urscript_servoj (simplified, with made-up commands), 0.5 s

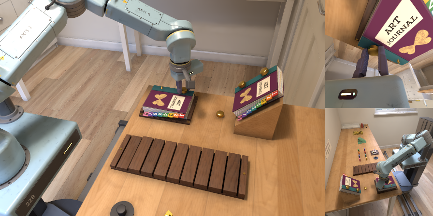R joints -76 61 -56 87 -104 -73 71, 473 416 57, 0 1 -100, -70 -71 -1, 23. Torso joints 494. Base. Camera 653 -278 611, -26 70 -66, 95 29 -6
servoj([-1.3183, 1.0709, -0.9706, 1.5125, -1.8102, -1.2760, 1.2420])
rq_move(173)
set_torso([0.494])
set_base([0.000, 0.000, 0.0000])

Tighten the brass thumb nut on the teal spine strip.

servoj([-1.3454, 1.1073, -1.0222, 1.4898, -1.7468, -1.3310, 2.2226])
rq_move(255)
set_base([0.000, 0.000, -0.0002])
